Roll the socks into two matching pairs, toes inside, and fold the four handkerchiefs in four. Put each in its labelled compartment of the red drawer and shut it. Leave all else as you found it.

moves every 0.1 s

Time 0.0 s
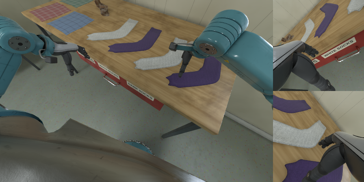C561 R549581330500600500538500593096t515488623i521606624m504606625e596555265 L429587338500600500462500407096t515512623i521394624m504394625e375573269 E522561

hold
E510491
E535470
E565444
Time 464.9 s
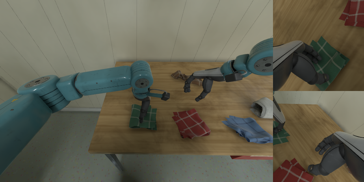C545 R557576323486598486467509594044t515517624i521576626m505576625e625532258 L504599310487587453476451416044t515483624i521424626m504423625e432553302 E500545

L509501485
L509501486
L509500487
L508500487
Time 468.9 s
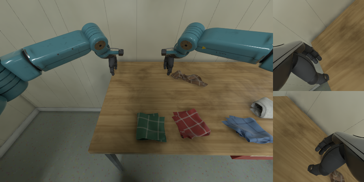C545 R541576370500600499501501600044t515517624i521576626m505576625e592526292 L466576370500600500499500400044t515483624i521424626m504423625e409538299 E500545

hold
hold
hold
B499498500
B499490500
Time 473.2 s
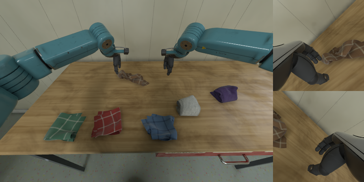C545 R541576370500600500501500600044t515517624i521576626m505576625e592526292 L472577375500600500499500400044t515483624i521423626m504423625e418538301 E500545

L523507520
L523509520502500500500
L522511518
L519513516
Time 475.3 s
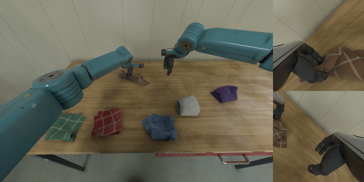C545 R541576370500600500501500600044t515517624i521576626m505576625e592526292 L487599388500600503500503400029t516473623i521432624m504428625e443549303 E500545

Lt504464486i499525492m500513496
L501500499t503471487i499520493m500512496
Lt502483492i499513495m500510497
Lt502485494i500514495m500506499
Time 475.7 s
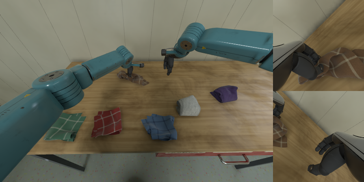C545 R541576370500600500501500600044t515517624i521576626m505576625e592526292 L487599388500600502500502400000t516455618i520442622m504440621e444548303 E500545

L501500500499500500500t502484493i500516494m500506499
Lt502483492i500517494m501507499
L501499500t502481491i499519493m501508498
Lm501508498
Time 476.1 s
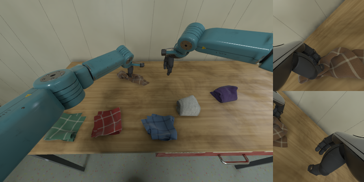C545 R541576370500600500501500600044t515517624i521576626m505576625e592526292 L487599388500600502500502400000t518455620i522443624m505441623e445548302 E500545

L500500499499500500500t502479490i498520492m500509497
Lt502477488i497521490m500510496
L501499500t502476487i496522490
L501499500t502475487m500509496
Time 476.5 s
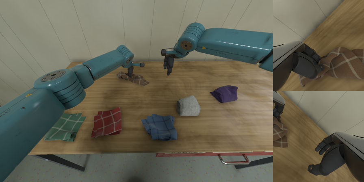C545 R541576370500600500501500600044t515517624i521576626m505576625e592526292 L488599387500600501500501400000t517455620i522443625m504443623e445548302 E500545

Li498523489
Li497523489m501509496
Lt502474486m501509496
hold
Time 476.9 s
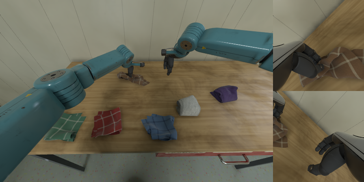C545 R541576370500600500501500600044t515517624i521576626m505576625e592526292 L488599387500600501500501400000t516455621i521443625m504445623e445548302 E500545

Li498525488m500509496
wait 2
Lm501510496
L499498499t503473485
L498492498
L496487497i498525488e490490502
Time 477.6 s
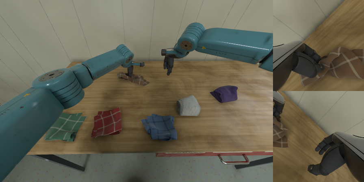C545 R541576370500600500501500600044t515517624i521576626m505576625e592526292 L487597387500600501500501400000t517455621i522443625m504445624e444547303 E500545

L494484495i498526488m501510495e486489503
L492483494
L491486493t504472485
L489487492499500500500i499526487
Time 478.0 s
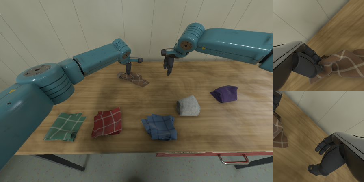C545 R541576370500600500501500600044t515517624i521576626m505576625e592526292 L484591385500600501500501400000t516455621i520443626m505446624e437544303 E500545

L488489490t504471484m500510495
L487491488
L485492487
L485493487
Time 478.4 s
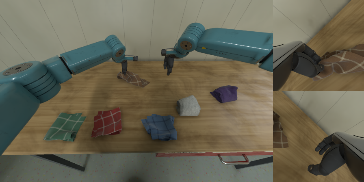C545 R541576370500600500501500600044t515517624i521576626m505576625e592526292 L478587380500600500500500400000t516455622i521443626m504445624e426542303 E500545

L485494487
L486496486
L487498487
L489500490
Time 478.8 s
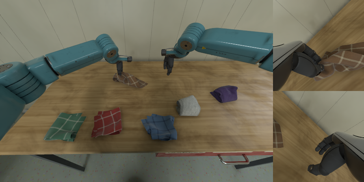C545 R541576370500600500501500600044t515517624i521576626m505576625e592526292 L472585374500600501500501400000t516455622i521443626m504445624e417542301 E500545

L494500495
hold
hold
hold
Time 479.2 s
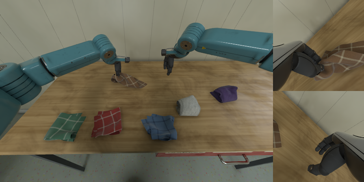C545 R541576370500600500501500600044t515517624i521576626m505576625e592526292 L471585373500600500500500400000t516455622i521443626m504445624e415542300 E500545

R497502498 L499501494
R494503496 L498502488
R491504494 L496502484e486498495
R490505494 L496502481
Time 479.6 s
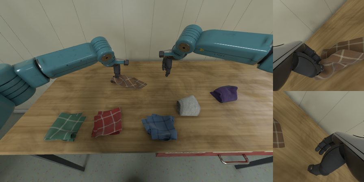C545 R538578368500600500501500600044t515517624i521576626m505576625e591526293 L470586367500600500500500400000t516455622i521443626m504445624e411542299 E500545

R489506493 L495502479
R489506493 L495503479
R489506493 L495503478
R489506492 L496503477
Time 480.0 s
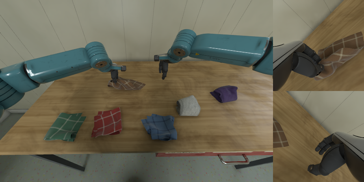C545 R533580365500600500501500600044t515517624i521576626m505576625e590527293 L468587358500600501500501400000t516455622i521443626m504445624e405543296 E500545

R489505492 L496503477
R488505492 L496503478
R489505493 L496503480
R490505494 L495503481e489498494
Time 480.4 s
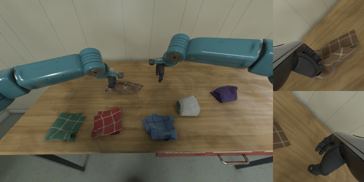C545 R528582362500600500501500600044t515517624i521576626m505576625e588527294 L466588349500600501500501400000t516455622i521443626m504445624e399544294 E500545

R491504495 L496502483
R492504495 L497501486
L498501491
hold
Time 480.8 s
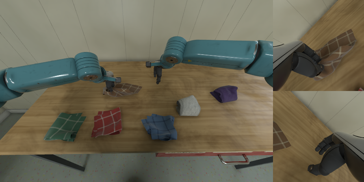C545 R526584360500600500501500600044t515517624i521576626m505576625e587528295 L464589344500600500500500400000t516455622i521443626m504445624e396544292 E500545

R500500500
hold
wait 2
R486501501500495500500
R472501502500490500500
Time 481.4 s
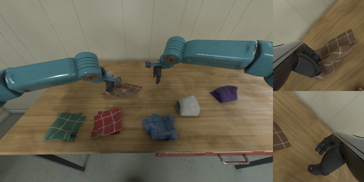C545 R524584360500600500499500600044t515517624i521576626m505576625e586528296 L464589344500600500500500400000t516455622i521443626m504445624e396544292 E500545

R465503503500487500500
R465506503501486500500t500501500i500499500
R466509503501485500500
R468511503501484501500
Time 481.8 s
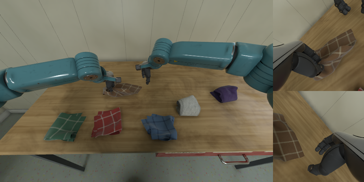C545 R509586362500600500478500598043t515518624i521576626m505576625e577530299 L465589344500600500500500400000t516455622i521443626m504445624e396544292 E500545

R473513502501483501500m500499500
R479515502501483501500i500499500m499500500
R485518502501484500500m500499500
R491520501500485500500
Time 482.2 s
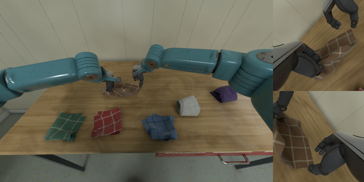C545 R499593363500600501455499589042t515518624i521575626m504575625e572536301 L465589344500600500500500400000t516455622i521443626m504445624e396544292 E500545

R496522500500489500500
R499523500500494501500
R500517500
R500509500
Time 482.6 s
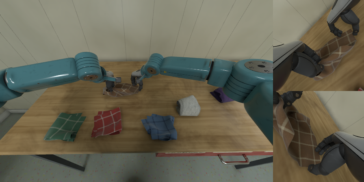C545 R498601363499600500446499584042t515518624i521575626m505575625e571541301 L465589344500600500500500400000t516455622i521443626m504445624e396544292 E500545

R500504500 L500500500
R500504500
R500504500
R500503500
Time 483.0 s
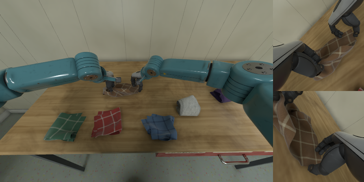C545 R498603363499600501446499584042t515518624i521575626m505575625e571542301 L465589344500600500500500400000t516455622i521443626m504445624e396544292 E500545

R500502500
Rt500502500i500498500m500498500
Rt500507499i500495499
R501502499t501516497i499489498m500495499
R502501498t502528493i499483496m500492498
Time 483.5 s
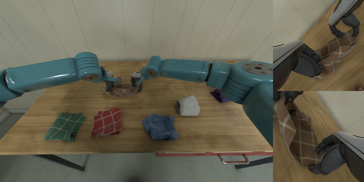C545 R498603363499600500446499584032t515524624i521569625m505572625e571542301 L465589344500600500500500400000t516455622i521443626m504445624e396544292 E500545

R502501498t503531490i499480494m500489497
Rt502519493i500487496m500491498
R501500499t500504500i500495500m500495500
R501500498t500498501i500498500m500499501
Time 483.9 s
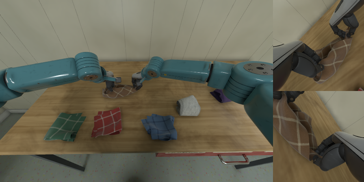C545 R499604362499600501446499584001t517544619i521558623m505562623e572542301 L465589344500600500500500400000t516455622i521443626m504445624e396544292 E500545

R501500498t499497502i500499500
R502500498t499495502i500501500m500501501
Rt499491503i500505502m500502501
R501500499t499489504i500507503m500502502
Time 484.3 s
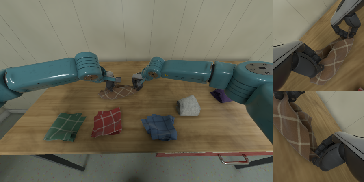C545 R499604361499600501446499584007t516538622i521559623m505562624e573542301 L465589344500600500500500400000t516455622i521443626m504445624e396544292 E500545

R501500498t499493503i500504502m500500502
Rt500498501i500503501m500502501
R501501498t501506499i500497499m500499499
R501502498t501511497i500493498m500497499
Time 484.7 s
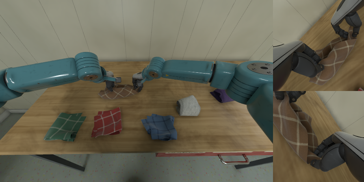C545 R500603360499600501446499584015t515533624i521562625m505564625e574542300 L465589344500600500500500400000t516455622i521443626m504445624e396544292 E500545

R501501498t502517495i500489497m500494498
R501501498t502522491i500486495m500492497
R501500498t503524488i499484493m500491496
R501500499t503525487i499483492m500492497
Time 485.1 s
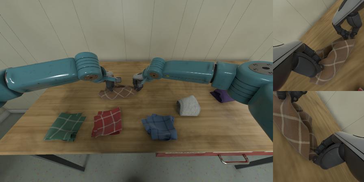C545 R500604359499600501446499584000t516543622i521556624m504559623e574542300 L465589344500600500500500400000t516455622i521443626m504445624e396544292 E500545

R502500499t503526486i499482491m500491496
Rt504527485i499481491m500491496
R501500498t503527485i497480491m500490496
R501500498
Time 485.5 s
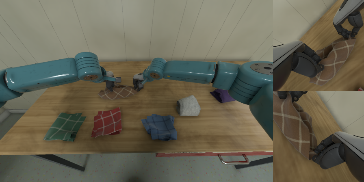C545 R501604359499600501446499584000t517544621i522556624m504558623e575542300 L465589344500600500500500400000t516455622i521443626m504445624e396544292 E500545

R501500498t503528484m501490496
Ri499479490
Rt504529484m501490496
hold
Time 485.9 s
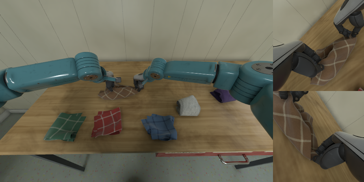C545 R501603358499600501446499584000t516544622i519556624m504557624e576542300 L465589344500600500500500400000t516455622i521443626m504445624e396544292 E500545

Ri501478490
hold
Rm501490495
hold
Rt504530483i501477489
R501500500
R502495499500501500500 L500496502500502500500
R504489498500502500500m500489495 L500491504500503500500
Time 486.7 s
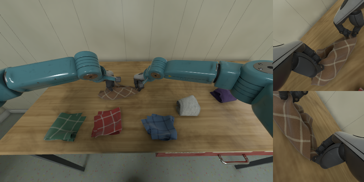C545 R502602358499600501447499585000t516543622i520555625m504557624e576541300 L465587344500600500498500400000t516455622i521443626m504445624e396544292 E500545

R506485498500503500500t504531483 L500487505500504500500
R507482498500504499500 L500486505500504500500
R506480498500505500500 L500485505500504500500
R506480497500504500500t504530483i499476488m502488494 L499485506500504500500
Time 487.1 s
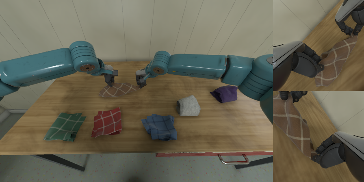C545 R504594357499600501452499588000t516545622i520556625m503556625e579537299 L465581347500600500493500400000t516455622i521443626m504445624e396541292 E500545

R507479498500504500500 L500484506500505500500
R507478499499505500500 L500483506500505500500
R506477499499505500500e502483498 L500482506500505500500
R505476499500505500500t503530483 L500481506500505500500
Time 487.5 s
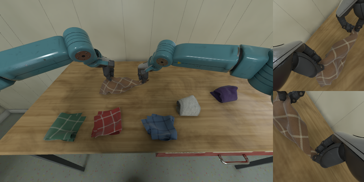C545 R507584357499600501458499591000t517545622i522556625m504557625e581531298 L464574349500600500485500401000t516455622i521443626m504445624e396538292 E500545

R505476499500506500500 L501481506501504500500
R505478500500505500500 L500482507502502500500e501489500
R504474501501504500500 L500481506503501499500
R504473500502504501500 L500479506503500499500
